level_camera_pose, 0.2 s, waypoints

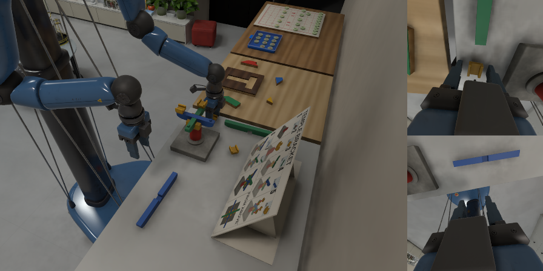R -187 663 583, 0 100 0, -40 0 -92, 46. L 54 825 906, 0 100 0, -47 0 -88, 58. Base. Camera 842, 1 72 70, 100 -2 0
R453666396500600500460500408046 L513706476500600500453500412058 B500500500

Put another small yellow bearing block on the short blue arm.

L513706477500600500453500412019
